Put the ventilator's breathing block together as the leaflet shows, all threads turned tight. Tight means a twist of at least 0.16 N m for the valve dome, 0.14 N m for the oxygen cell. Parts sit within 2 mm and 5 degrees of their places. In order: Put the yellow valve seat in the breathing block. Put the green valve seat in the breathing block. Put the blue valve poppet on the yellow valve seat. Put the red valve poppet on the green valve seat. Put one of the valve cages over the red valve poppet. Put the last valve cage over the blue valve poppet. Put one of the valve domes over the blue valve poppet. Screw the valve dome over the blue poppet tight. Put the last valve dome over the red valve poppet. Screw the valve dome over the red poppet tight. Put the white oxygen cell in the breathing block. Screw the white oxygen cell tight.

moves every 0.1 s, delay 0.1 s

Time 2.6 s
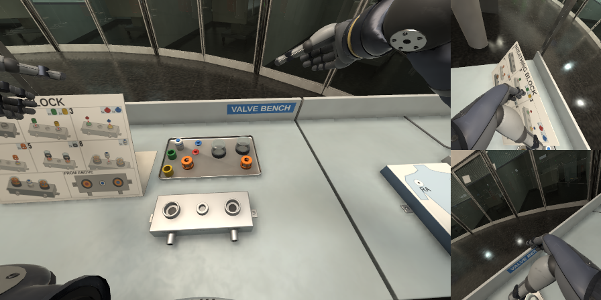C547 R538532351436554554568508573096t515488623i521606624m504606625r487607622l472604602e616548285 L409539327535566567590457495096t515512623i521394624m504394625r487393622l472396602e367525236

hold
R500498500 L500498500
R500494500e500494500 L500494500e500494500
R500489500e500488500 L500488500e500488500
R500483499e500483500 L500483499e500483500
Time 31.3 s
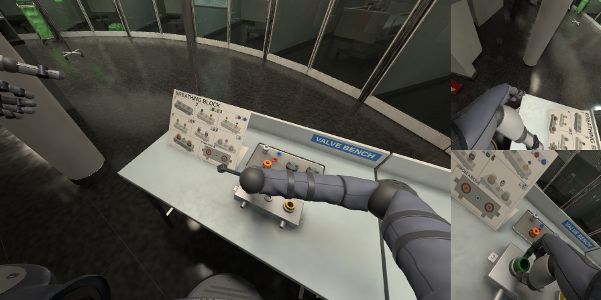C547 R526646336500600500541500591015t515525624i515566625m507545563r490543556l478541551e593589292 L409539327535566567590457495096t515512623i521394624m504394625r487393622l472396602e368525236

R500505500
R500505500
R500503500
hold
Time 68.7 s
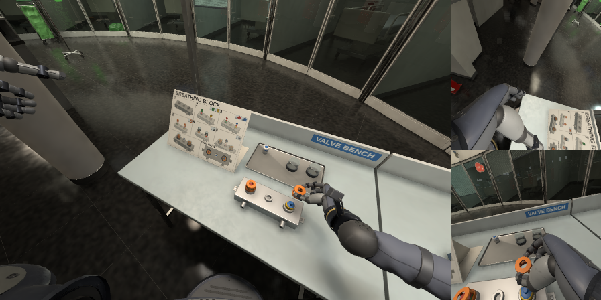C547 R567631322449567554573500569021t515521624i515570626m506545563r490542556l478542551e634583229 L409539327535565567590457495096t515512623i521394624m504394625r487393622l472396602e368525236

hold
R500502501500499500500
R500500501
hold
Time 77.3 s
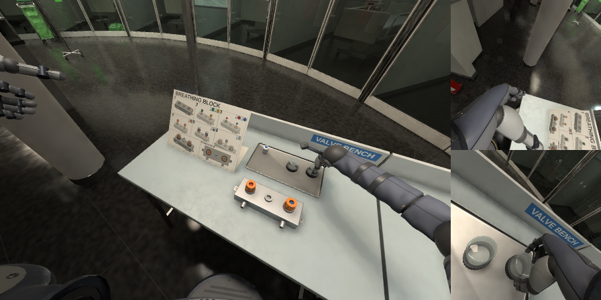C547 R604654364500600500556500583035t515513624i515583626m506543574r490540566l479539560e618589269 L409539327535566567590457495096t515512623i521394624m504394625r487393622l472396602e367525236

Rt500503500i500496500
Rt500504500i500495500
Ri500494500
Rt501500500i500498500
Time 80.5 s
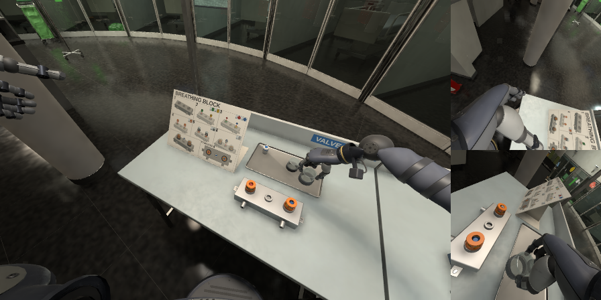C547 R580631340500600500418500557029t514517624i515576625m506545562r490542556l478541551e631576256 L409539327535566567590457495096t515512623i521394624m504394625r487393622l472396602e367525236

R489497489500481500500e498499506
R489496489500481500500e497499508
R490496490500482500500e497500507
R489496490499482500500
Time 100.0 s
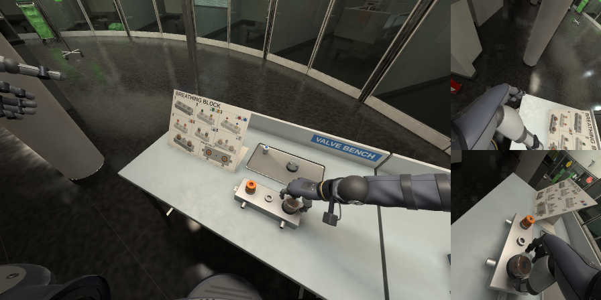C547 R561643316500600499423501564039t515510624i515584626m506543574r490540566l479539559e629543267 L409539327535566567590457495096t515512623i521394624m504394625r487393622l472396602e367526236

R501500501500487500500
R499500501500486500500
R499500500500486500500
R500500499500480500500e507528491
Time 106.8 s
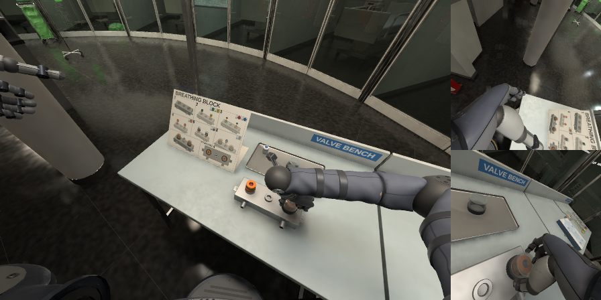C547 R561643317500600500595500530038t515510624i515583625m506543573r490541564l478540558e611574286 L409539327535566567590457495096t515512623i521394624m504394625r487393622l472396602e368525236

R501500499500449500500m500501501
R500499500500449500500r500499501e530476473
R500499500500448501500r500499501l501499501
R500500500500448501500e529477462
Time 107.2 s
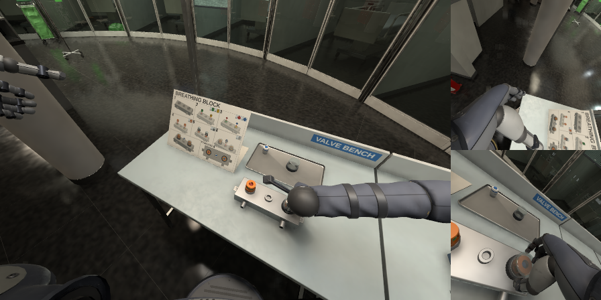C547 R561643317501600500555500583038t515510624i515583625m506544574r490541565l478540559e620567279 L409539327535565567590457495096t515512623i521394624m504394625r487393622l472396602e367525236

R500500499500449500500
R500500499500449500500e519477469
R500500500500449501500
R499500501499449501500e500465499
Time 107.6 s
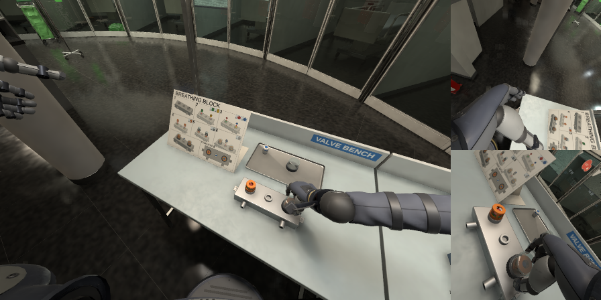C547 R560644316501600500471501596038t515510624i515583625m506544574r490540566l479539560e631554262 L409539327535565567590457495096t515512623i521394624m504394625r487393622l472396602e367525236

R500500501499456501500
R502498503500472501500e490472514
R502498503500483501500e496490505
R501500500500487501500e498497503
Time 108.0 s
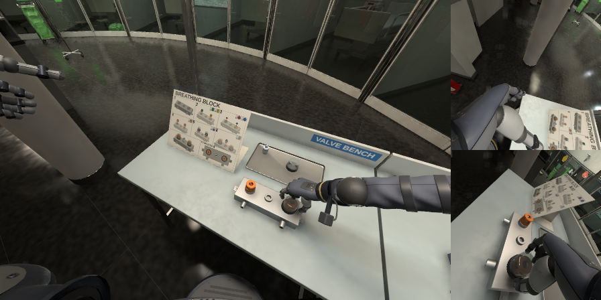C547 R561643316500600499425501566038t515510624i515583625m506544574r490540566l479539560e629543266 L409539327535566567590457495096t515512623i521394624m504394625r487393622l472396602e368525236

R501500500501487500500e497499504
R501501501500487499500
R499500501500487500500
R499500500500486500500
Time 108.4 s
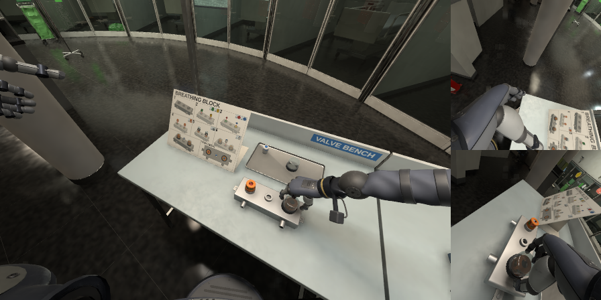C547 R561643317500600500415500553038t515510624i515583625m506544574r490540566l479539560e627542268 L409538327535565567590457495096t515512623i521394624m504394625r487393622l472396602e367525237

R500500499500482500500e508527490
R501500499500472500500e504532494 Le499500500
R501500499500464500500
R500500500500458500500
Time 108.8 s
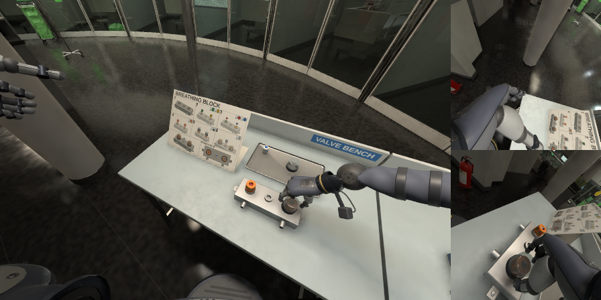C547 R561644317501600500403501525038t515510624i515583625m506544574r490540566l479539560e630554265 L409539327535565567590457495096t515512623i521394624m504394625r487393622l472396602e367525237

R499500501500452500500
R499500500500449500500e476507536
R500500499500449500500
R500499500500463500500
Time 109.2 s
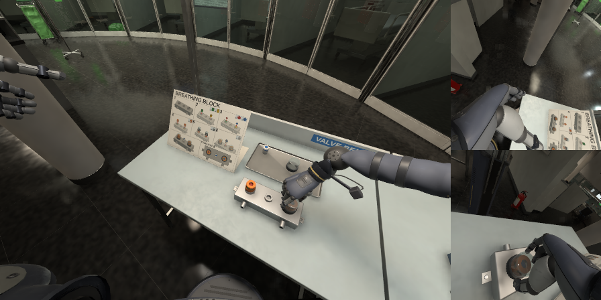C547 R560644316500600500409500457038t515510624i515583625m506544574r490540566l479539560e624560275 L409539327535566567590457495096t515512623i521394624m504394625r487393622l472396602e367525236

R500500500499484500500
hold
hold
R501500499
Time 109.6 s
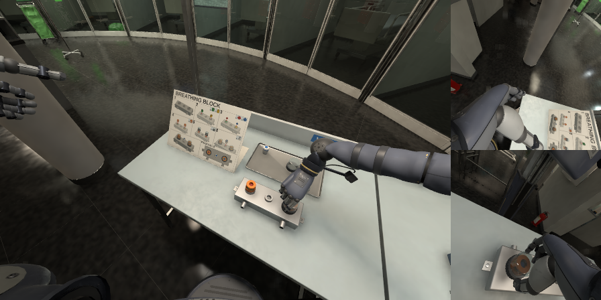C547 R560643317499600500428499430038t515510624i515583625m506544574r490540566l479539560e618561282 L409539327535566567590457495096t515512623i521394624m504394625r487393622l472396602e367525236

hold
Rt500505500i500495500
hold
R500500500i500495500
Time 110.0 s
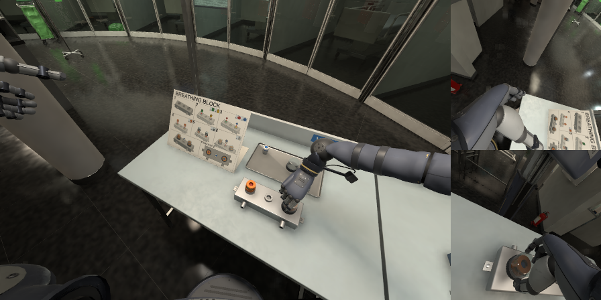C547 R561643316500600500428499430035t515512624i515581625m506544574r490540566l479539560e618561281 L409539327535566567590457495096t515512623i521394624m504394625r487393622l472396602e367525236

Rt500504500i500495500
Ri500495500
Rt500504500i500501500
Rt500503500i500497500m500500499l500500499
Rt501507499i501492499m500500497r500500497l500500498
R500500500500506500500t501508499i501489499l501500497
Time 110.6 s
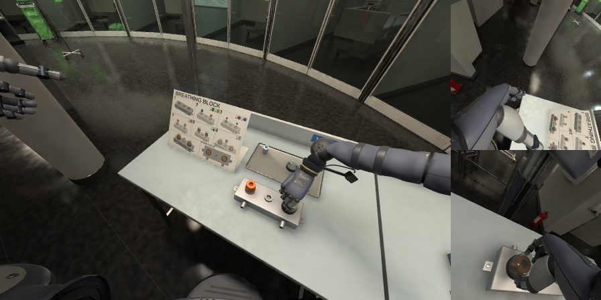C547 R561643317500600500428500430030t515516625i515577625m506544573r490540566l479539559e618561282 L409539327535566567590457495096t515512623i521394624m504394625r487393622l472396602e367525236

R500500500500526500500t500510498i501489498m500500497r500500497e513496485
R500500500501544500500m500500497r500500497l501501497
R501500500501551500500m500500497r500500497
R501500500500549500500t501510499m500500497r500500497l500500497e521493467
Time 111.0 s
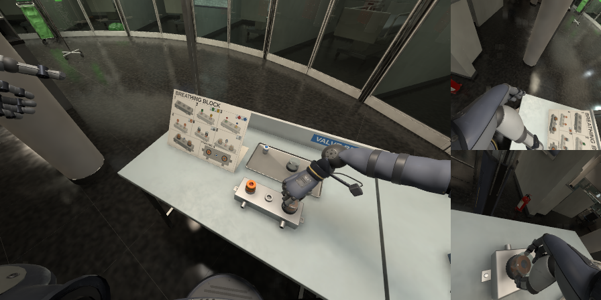C547 R561643317500600500405500469029t515516624i515576625m506544570r490540562l479539556e624559275 L409539327535566567590457495096t515512623i521394624m504394625r487393622l472396602e367525236

R500500500500543500500
R500500501500539500500i501489499m500500497r500501497l500500498e510485483
R501500501500534500500
R501500500501528500500
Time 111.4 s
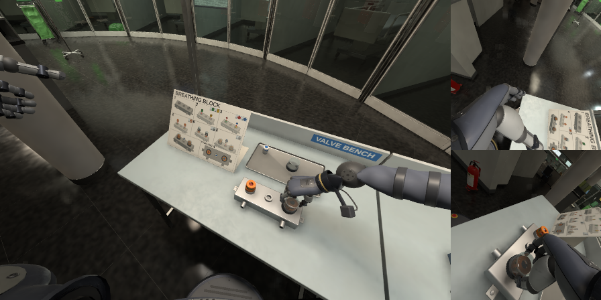C547 R561643317500600499405501532029t515517624i515576625m506544567r490540559l479539553e631555264 L409539327535566567590457495096t515512623i521394624m504394625r487393622l472396602e367525236

R500500500500524500500m500500497r499501498l500501498e504495493
R500500500499522500500e505509488 Le500500500
R500500500500522500500e507519484 Le500500500
R500500499500526500500m500501499r500501499l500501499e506529480
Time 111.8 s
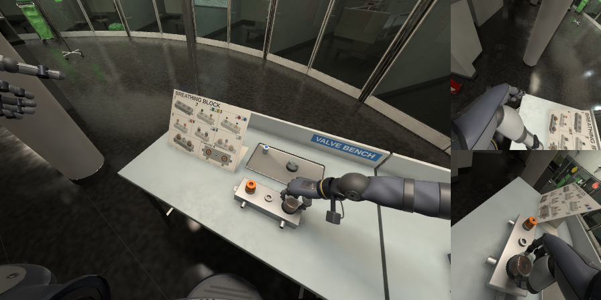C547 R560643317500600499425500566029t515516624i515576625m506544563r490541557l478540551e633555258 L409539327535566567590457495096t515512623i521394624m504394625r487393622l472396602e367525236

R501500500500532500500
R501501500500536499500
R501501500500541499500
R501500501500547500500
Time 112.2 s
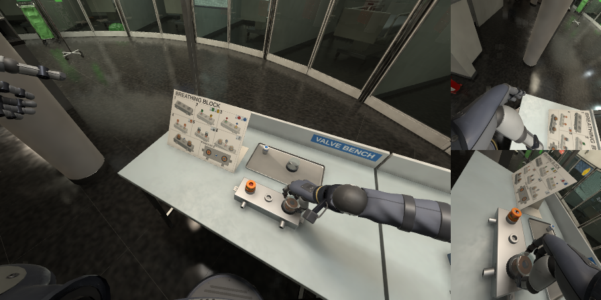C547 R561644317500600499461501592029t515517624i515576626m506545563r490542556l478541551e634564254 L409539327535566567590457495096t515512623i521394624m504394625r487393622l472396602e367526237

R501500501501551500500e484526525
R501500500501553499500
R500500500500553499500e472527539
R500501500499552499500
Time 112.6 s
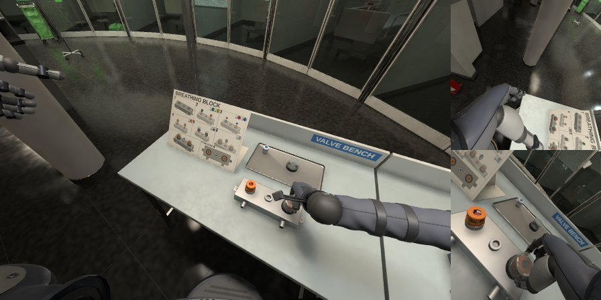C547 R561643317499600500544500590029t515516624i515576626m506545563r490542556l478541551e625578267 L409539327535566567590457495096t515512623i521394624m504394625r487393622l472396602e367525237

R500500500499552499500
R500500500499552500500e466521530
R500501499499552500500e470494538
R500500500499551499500e474474541
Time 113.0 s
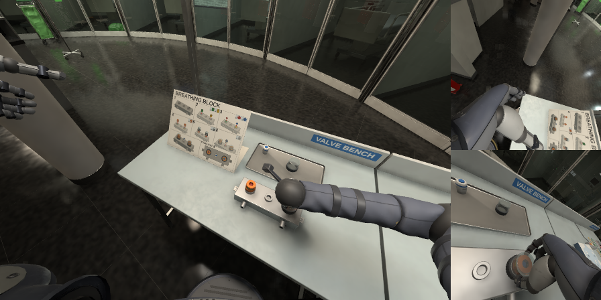C547 R561644317499600500595501533029t515516624i515576626m506545563r490542556l478541551e611585281 L409539327535566567590457495096t515512623i521394624m504394625r487393622l472396602e367525237

R500499500499536499500e483477527
R500499500500516500500
R500500500500504500500
hold
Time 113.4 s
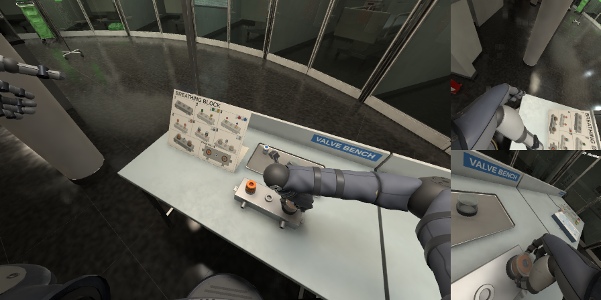C547 R561644316500600500600500500029t514516624i515576626m506545563r490542556l478541551e607579287 L409539327535566567590457495096t515512623i521394624m504394625r487393622l472396602e367526236

Rt502509499i500491499r500501500
R500500500t501504500i500496500
Rt499500500i500501500r500499500
Rt500498500i501502500r500499500
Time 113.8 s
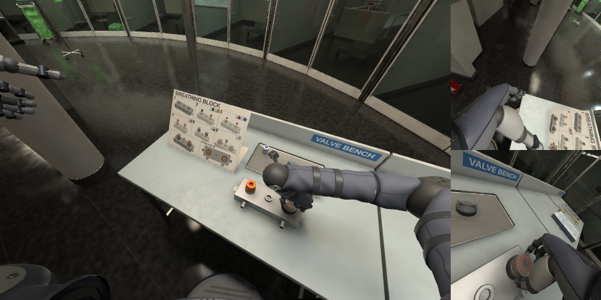C547 R561644317501600500600499500030t515516624i515576626m506545563r490543556l478541551e607579288 L409539327535566567590457495096t515512623i521394624m504394625r487393622l472396602e367526237

Rt500497500i501503500
Rt500496500i500504500
Rt500495500i500505500m500499504r500499502l500499502
Rt500497500m500498507r500499506l501498505
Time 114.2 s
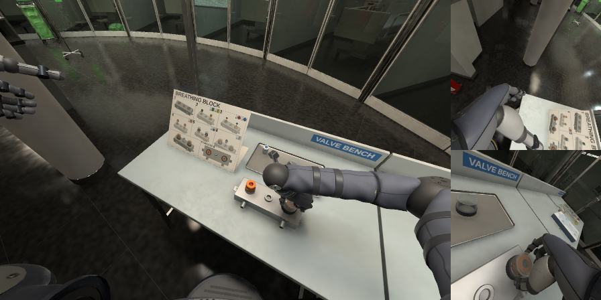C547 R561644317500600500600500500037t514511624i515581626m506545564r490541556l478541551e606579288 L409539327535566567590457495096t515512623i521394624m504394625r487393622l472396602e367526237

Rm500498508r500499505l500499504
Rm500500506
R500500500500499500500i499501500m500500504r500500502l500500502
R500500500500484500500m500501503r500500502
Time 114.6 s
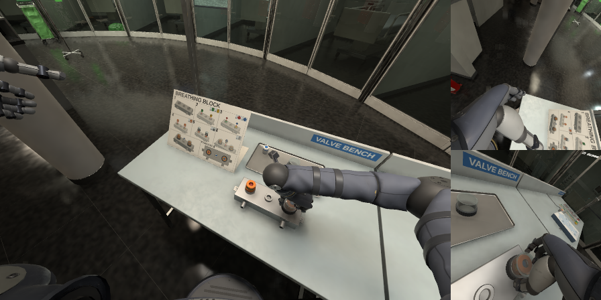C547 R561644317500600500600500500038t515510624i516583626m506543572r490540561l478540555e606579288 L409539327535566567590457495096t515512623i521394624m504394625r487393622l472396602e367526237

R500500500500464500500m500500502e515483494
R501499500500452500500r500500502l501500502 Le501497497
R501499500500449500500r500500502
R500500499500448500500r500500502e529478476
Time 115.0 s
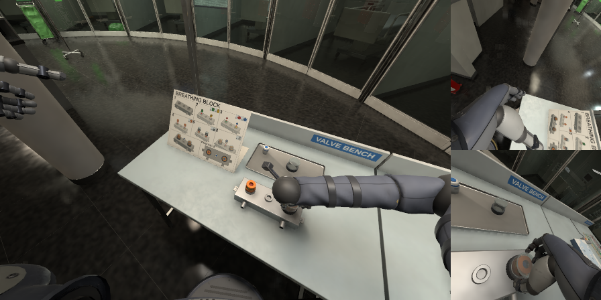C547 R561644317500600500585500553039t515510624i515583626m506543574r490540564l479539557e612573285 L409539327535566567590457495096t515512623i521394624m504394625r487393622l472396602e368525236

R500500500500448500500r500500502l500500502
R500500500500449501500e531475465
R500500500500449501500
R500499500500448500500
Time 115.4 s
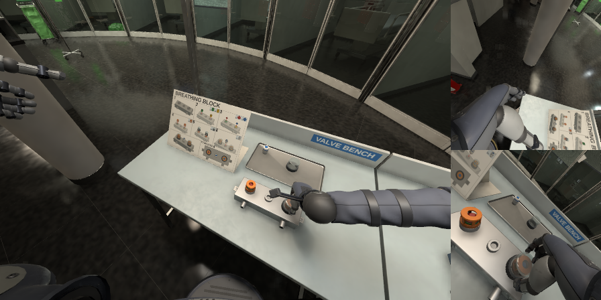C547 R561644317500600500523500597039t515510624i515584626m506543574r490540566l479539560e624563273 L409539327535566567590457495096t515512623i521394624m504394625r487393622l472396602e367525236

R500499500500448500500e516477472
R500500500499449501500
R499501500499450501500e495459508
R500500502500461501500e489462517
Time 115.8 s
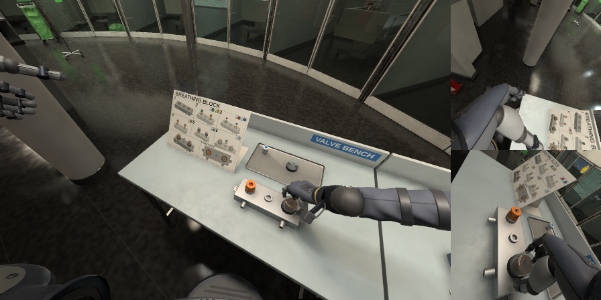C547 R560644316501600499448501585039t515510624i515584626m506543574r490540566l479539560e631553263 L409539327535565567590457495096t515512623i521394624m504394625r487393622l472396602e367525236

R502498503500476501500e492478511
R502499502500485501500e496492505
R501499501501487500500
R501500500500487500500e498500503
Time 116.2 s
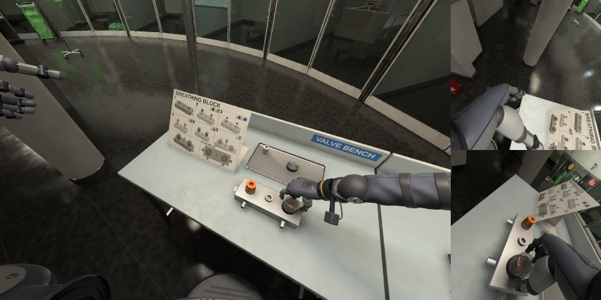C547 R561643317500600500419500559039t515510624i515584626m506543574r490540566l479539560e628542268 L409539327535565567590457495096t515512623i521394624m504394625r487393622l472396602e367525236

R500500500500487500500
R499500500500487500500
R499500500500487500500
R500500499500480500500e506526493
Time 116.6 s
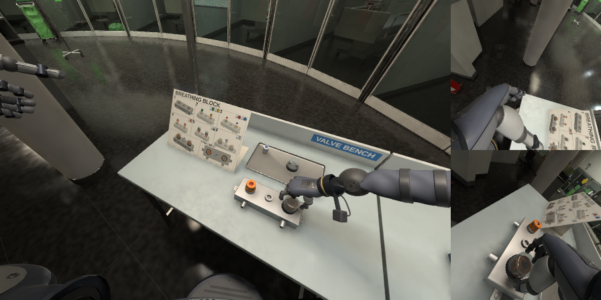C547 R561643317500600500411500545039t515510624i515584626m506543574r490540566l479539560e629545266 L409539327535566567590457495096t515512623i521394624m504394625r487393622l472396602e368525236

R501500499500470500500e502530496
R501500499500463500500
R499500500500456500500
R499500501500451500500
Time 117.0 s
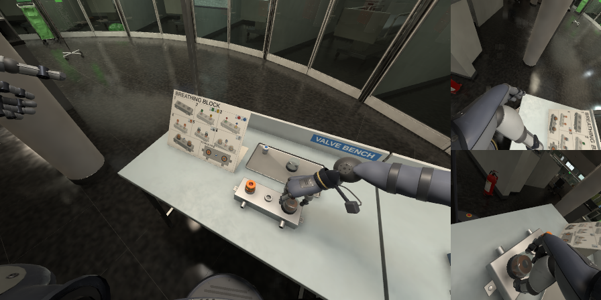C547 R561644317500600500400500500039t515510624i515584626m506543574r490540566l479539560e629557266 L409539327535565567590457495096t515512623i521394624m504394625r487393622l472396602e367525236

R500500500500449500500e477506534
R500500499500451500500
R500500500500468500500
R500500500500487500500
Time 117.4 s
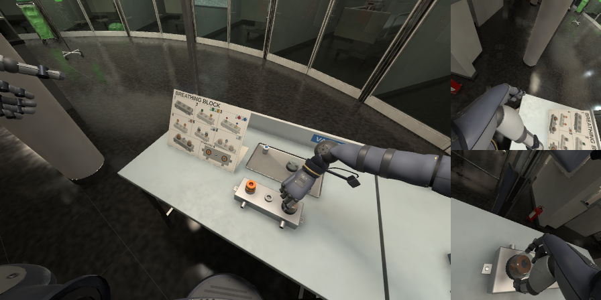C547 R560644316499600500425500434039t515510624i515584626m506543574r490540566l479539560e620560279 L409539327535566567590457495096t515512623i521394624m504394625r487393622l472396602e367525236

hold
R501500499500500499500
hold
hold
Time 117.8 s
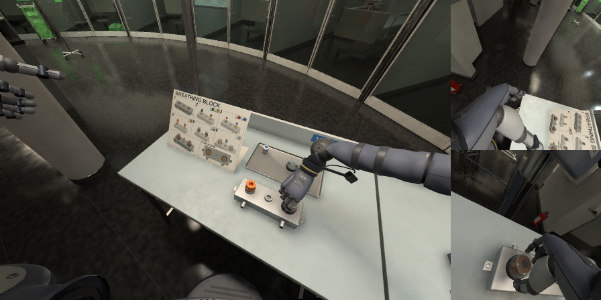C547 R560643317500600500428500430039t515510624i515584626m506543574r490540566l479539560e618561282 L409539327535566567590457495096t515512623i521394624m504394625r487393622l472396602e367525236

Rt500503500i500498500
Rt500504500i500496500
R501500500t500504500
Rt500504500i500496500
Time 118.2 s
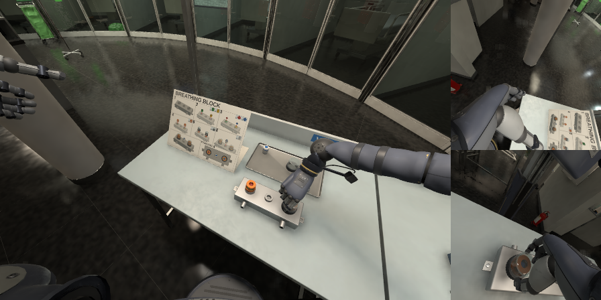C547 R560643316500600500428500430035t515512624i515581626m506543574r490540566l479539560e618561281 L409539327535566567590457495096t515512623i521394624m504394625r487393622l472396602e367525236

Rt500504500i500495500
Ri500495500
Rt500504500i500497500
Rt501503499i501496499
Rt501509499i501490498m500500498r500500498l500500498
Rt501515498i502484497m500500497r500500497l501500497
R500500500500502500500t501516498i502483497m500500497
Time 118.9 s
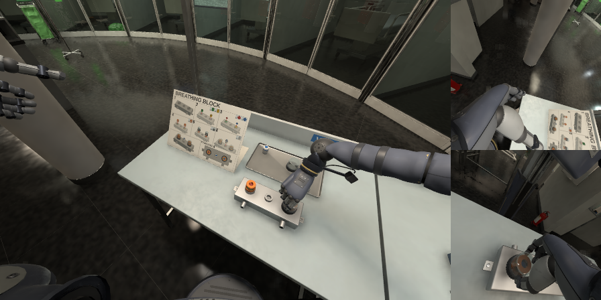C547 R561644317500600500428500430029t515516624i515577625m506543574r490540566l479539559e618561281 L409539327535566567590457495096t515512623i521394624m504394625r487393622l472396602e367525236

R500500500500520500500t501516497i502482497m500500497r500500497l501501497e511496487
R500500500500540500500m500500497r500500497
R500500500500550500500m500500497l500500498e525493466
R501500500500551500500m500500497r500500497l500500498
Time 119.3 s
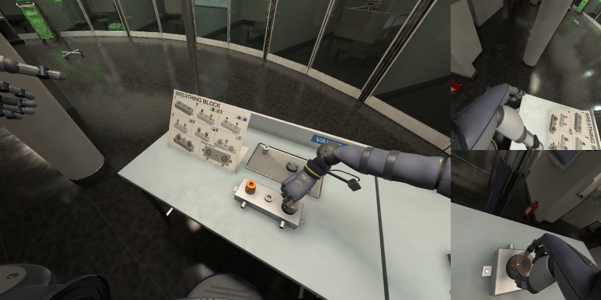C547 R561644316501600500411501455028t515517624i516576625m506544570r490540562l479540556e623560276 L409539327535566567590457495096t515512623i521394624m504394625r487393622l472396602e368525236

R501500500501545500500
R501500500501539500500t502516498m500500497r500500497l500501498e512488479
R501500501500536500500
R501500501500530500500m500500497r500501498l500501498
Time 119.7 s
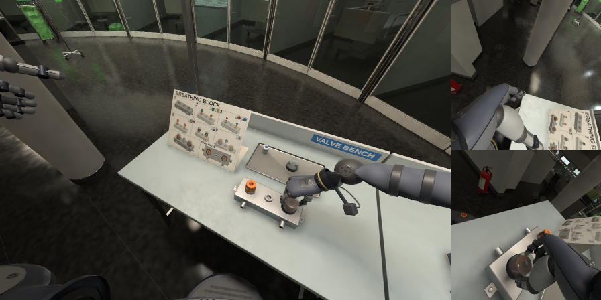C547 R561644317501600500402501521028t514517624i515576625m506544566r490540559l479540553e631556264 L409539327535565567590457495096t515512623i521394624m504394625r487393622l472396602e367525236

R501500500500525500500e502490496
R500500499500522500500e505505491
R500500500500522500500m500501499r499501499l500501499
R500500500500524500500e506525482
